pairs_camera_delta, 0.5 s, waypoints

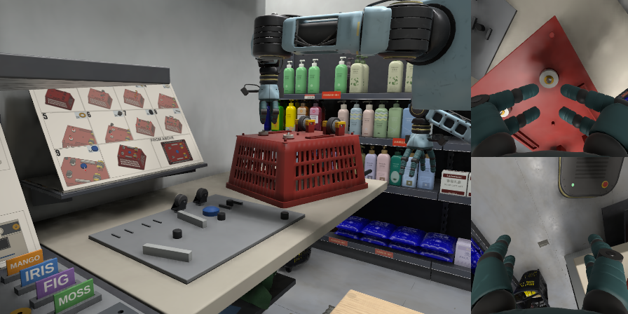R 651 48 1240, 0 99 17, -85 9 -51, 112, tips 19 -66 131, 19 66 131, -19 66 131, -19 -66 131. L 109 -104 1150, 1 99 17, 2 -17 99, 26, tips 19 21 109, 19 -21 109, -19 -21 109, -19 21 109. Base. Camera 303, 0 -99 -17

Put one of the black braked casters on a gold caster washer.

R: position x=+0 y=+0 z=+0 | L: position x=+0 y=-9 z=-1 rotation rx=-0.1 ry=+0.0 rz=+0.0 grip=+2 thumb thumb_x=+0 thumb_y=+2 thumb_z=+3 index index_x=+0 index_y=-2 index_z=+3 middle middle_x=+0 middle_y=-2 middle_z=+3 ring ring_x=+0 ring_y=+2 ring_z=+3 | base forward=+0 left=+0 turn_left=+0.0
